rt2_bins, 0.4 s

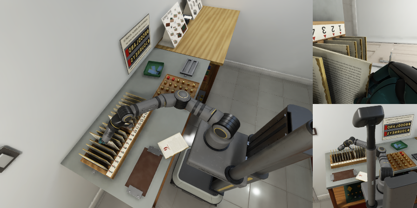R 623 296 151, 66 5 -75, -9 100 -1, 0, tips 12 33 104, 18 47 104, 4 46 105. Base. Camera 204 451 887, 28 -52 -81, -90 -43 -4

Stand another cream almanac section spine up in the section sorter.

0 124 128 110 128 109 128 255 128 125 129 128 130 130 128 128 128 128 128 128
